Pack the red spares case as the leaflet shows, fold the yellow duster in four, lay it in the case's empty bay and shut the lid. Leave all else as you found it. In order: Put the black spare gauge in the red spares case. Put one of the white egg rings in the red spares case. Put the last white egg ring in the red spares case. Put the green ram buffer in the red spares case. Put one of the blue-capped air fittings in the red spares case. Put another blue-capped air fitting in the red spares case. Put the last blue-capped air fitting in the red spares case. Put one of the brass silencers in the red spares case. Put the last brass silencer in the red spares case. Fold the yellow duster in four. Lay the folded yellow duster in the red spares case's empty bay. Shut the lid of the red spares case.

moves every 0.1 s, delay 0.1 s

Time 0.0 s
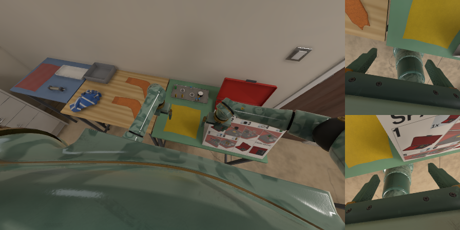C562 R560659316500600500597500474110e606569273 L482655333500600501597500475110e453609267 E514562

hold
R499499500
R498499499500502502500
R496497498499506504500
R493495498498510506500e504498498
R489493498497514509500e504496499 L500499499
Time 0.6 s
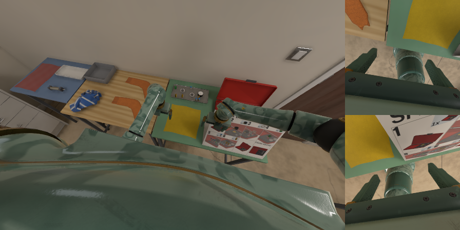C562 R559658316498600500596502471110e607569272 L483655333500600501597500475110e453609267 E514562

R486490498496518511500e506496496
R483486499495523514500e508497494
R481482500494527516500e510496493
R479478502493530519500e511495492
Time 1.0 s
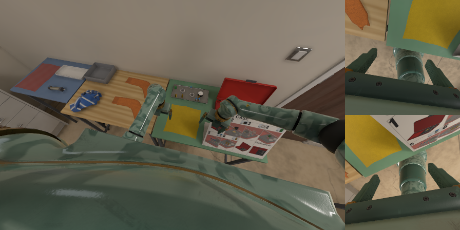C562 R553654315482598497583514447110e609567271 L483655333500600501597500475110e453609267 E514562

R478472506491533521500e512494491
R478465510488537523500e512495490
R479458514485540525500e513494489
R483453519483541527500e514493487
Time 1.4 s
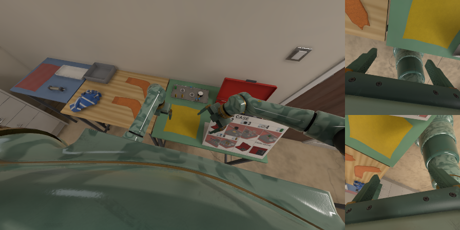C562 R544643318453588501542524412110e614565268 L483655333500600501597500475110e453609267 E514562

R487447524481543530500e514493486
R492440529477545532500e515492484
R499436532475545534500e514492484
R508432535473544537500e515492482
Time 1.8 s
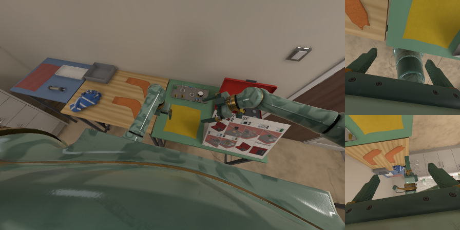C562 R539621327426565518476500403110e620562262 L483655333500600501597500475110e453609267 E514562

R518431536471543540500e515491481
R527431536469542543500e514491480
R536433534468540545500e513491480
R543437531469538547500e512491480
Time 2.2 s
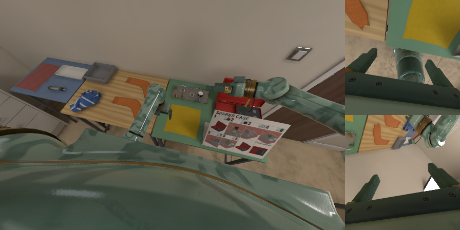C562 R545593342419534548442440445110e626557255 L483655333500600501597500475110e453609267 E514562

R549442528469535549500
R552449522470532549500
R555455517471530550500
R555462512473528550500
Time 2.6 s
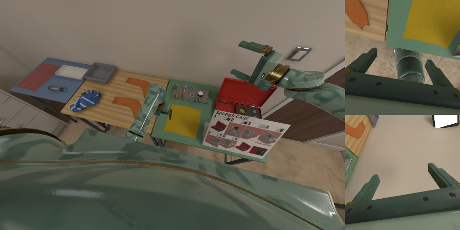C562 R565569354437511577489401505110e631552247 L483655333500600501597500475110e453609267 E514562

R553468506474525550500
R549475501476523548500
R544481497478521546500
R539487493480519545500
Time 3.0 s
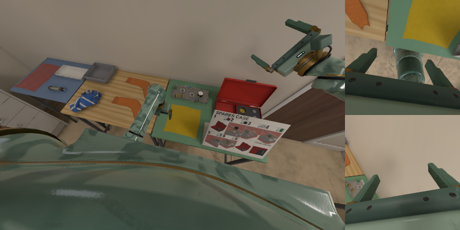C562 R588555357463508593563429531110e635547238 L482655333500600501597500475110e453609267 E514562

R534490490481518542500
R528493488483516539500
R522496487485514535500
R517497486486513531500
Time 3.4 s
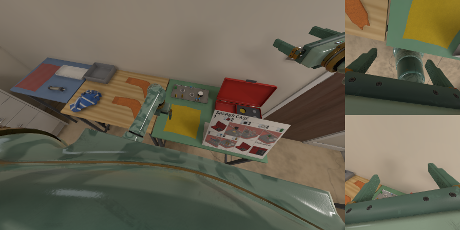C562 R602550353481517597597489521110e636544231 L482655333500600501597500475110e453609267 E514562

R513498487487511527500
R510499488489509524500
R507499489491507520500
R505499490493506516500
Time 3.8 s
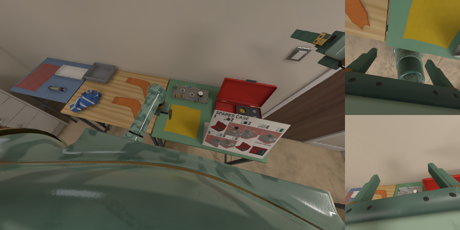C562 R608550347487528595594533503110e637540226 L483655333500600501597500475110e453609267 E514562

R503500493495505511500
R501500495496503507500
R500500497498501504500
hold
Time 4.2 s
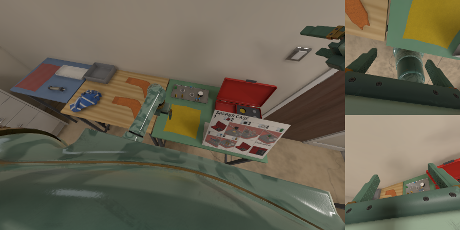C562 R610550344488534593587549493110e637539224 L483655333500600501597500475110e453609267 E514562

hold
hold
L500497503501500500500
L501490512503500499500e493499509
L502479525507501497500e485497520
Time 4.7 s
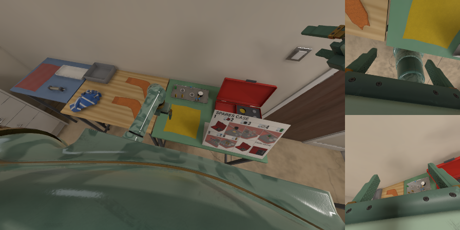C562 R610550344488534593586551493110e638539223 L483655333500600501597500475110e453609267 E514562

L502467536511502496500e477494530
L502457542513502495500e470489538
L502448543513503495500e463482546
L499442539512503495500e456474550
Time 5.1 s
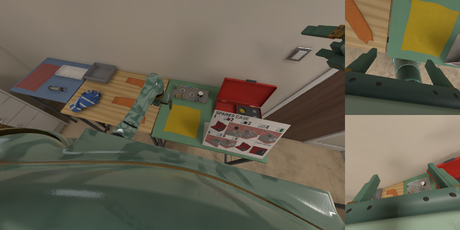C562 R610550344488534593586550493110e638539223 L484642347505599515596499473110e444606279 E514562

L494441532510503496500e452466550
L489445522507503497500e450459545
L482451512504502498500e450454538
L476459504501500500500e452452529
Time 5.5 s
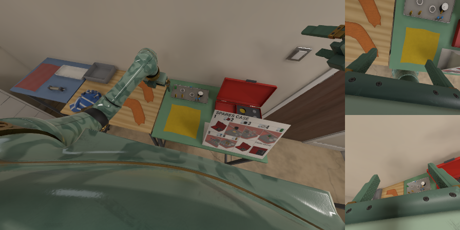C562 R610550344488534593586550493110e637539223 L482619360511595529595499468110e425593299 E514562

L472466497498498501500e457452521
L472473494496496502500e463457513
L474480492495495501500e470464507
L480487493496496501500e478474503
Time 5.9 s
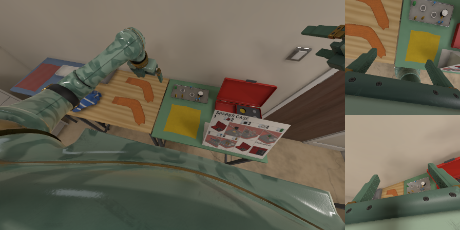C562 R610550344488534593586550493110e638539223 L471604360509595529596500471110e407574308 E514562

L487493495497497501500e487484501
R500499500 L495497497
L499499499
hold
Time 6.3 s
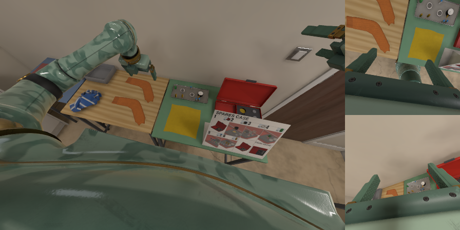C562 R610550344488534593586550493110e638539223 L465601358506597525597500475110e401566309 E514562

hold
hold
R500501499e500504499 L500501499
R500505499e500509501 L500505499e497500501
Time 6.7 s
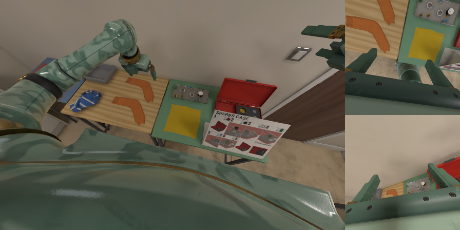C562 R610550344488534593586550493110e638539223 L465601358506597525597500475110e401566309 E514562

R500510500e500514501 L500509500e496501502
R500513500e500517501 L500513500e496505502
R500516500e500520501 L500517500e497511502
R499521500e500523501 L499520500e497514502
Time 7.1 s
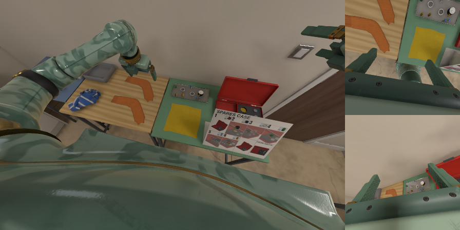C562 R610550343488534593586550493110e637539223 L465601358506597525597500475110e400563310 E514562

R499524500e500525500 L500524500e497517501
R500527500e500524500 L500526500e498518500
R500525499e500523500 L500525499e498518500
R500520499e500521500 L500520500e498517501
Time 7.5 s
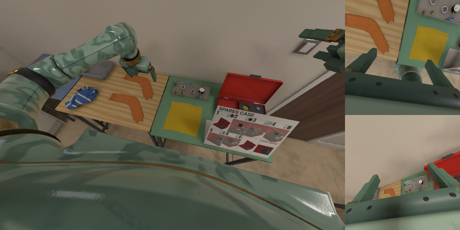C562 R610552343488534593586550493110e637541223 L465603357506597525597500476110e399561310 E514562

R500519499e500521501 L500520499e499518502
R500520500e500522501 L500520499e498519502
R500521500e500523501 L500521500e498519502
R500522500e500524501 L499522501e499520502
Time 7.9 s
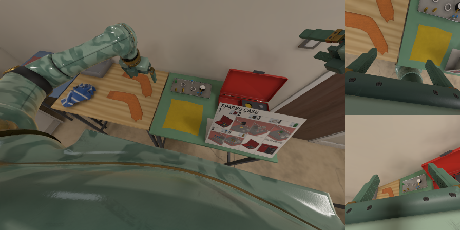C562 R610551342488534593586550493110e637540222 L465602357506597525597500475110e398559309 E514562

R500522500e500523501 L499522500e499520501
R500522500e500521501 L500521499e499519501
R500518500e501519501 L500518499e499517502
R500519499e501520501 L500520500e499518502
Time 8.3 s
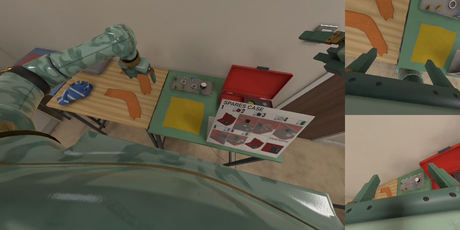C562 R610552342488534593586550493110e637541221 L464603356506597525597500476110e397559309 E514562

R500521499e501521500 L500521500e499519502
R500521500e501521501 L500520500e499519502
R499521500e501521501 L500521500e499519502
R499521500e501521501 L500521500e499519502
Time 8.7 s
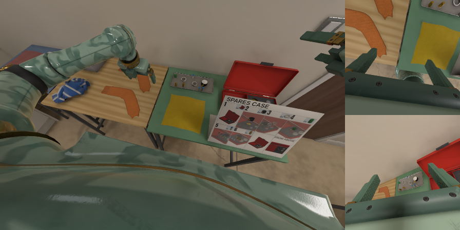C562 R609552340488534593586550493110e637541220 L464602354506597525597500475110e396558309 E514562

R500519500e501520501 L500519500e499518502
R500519500e501519501 L500519499e499518502
R500519499e501518501 L500519499e499518502
R500519499e501518501 L500519500e499518503
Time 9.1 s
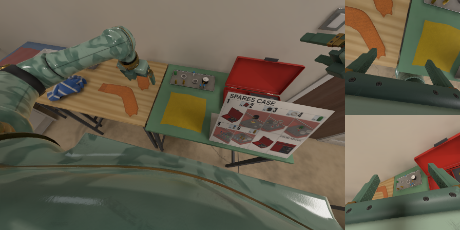C562 R609552339488534593586550493110e637541219 L463603353506597525597500476110e395557308 E514562

R500520500e501520501 L500520500e499519503
R500521500e501520501 L500521500e499519503
R500520500e501519501 L500520500e498518503
R500520499e501519501 L499521500e498519503
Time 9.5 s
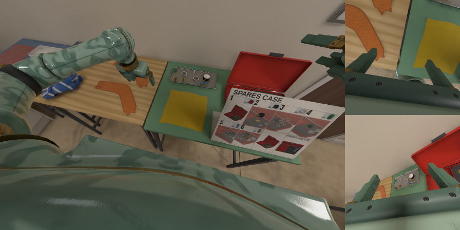C562 R608552337488534593586550493110e637540217 L463603351506597525597500476110e394556307 E514562

R500521499e501520501 L499522499e498521503
R500522500e501520501 L500522499e499521504
R500523500e501520501 L500522500e499521504
R500522500e501519501 L500521500e499520504
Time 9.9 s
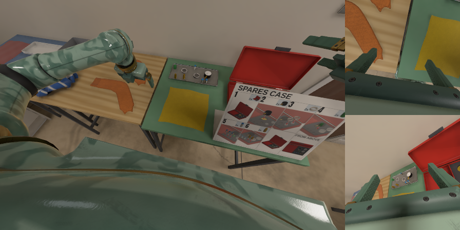C562 R608551334488534593586550493110e637539214 L462602348506597525597500476110e393555305 E514562

R499521499e501519501 L500520499e498519504
R499516499e501517500 L500517500e498517504
R500513499e501515500 L500513500e498515505
R500508499e501509500 L500508499e498509503
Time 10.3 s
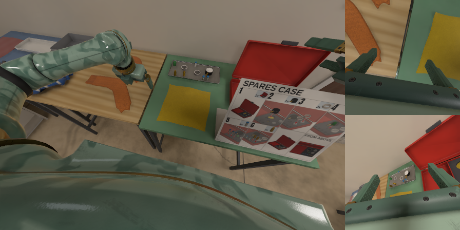C562 R607551331488534593586550493110e636538211 L461601345506597525597500476110e391554304 E514562

Re500505500 L500504499e499504502
Le499500500
hold
hold
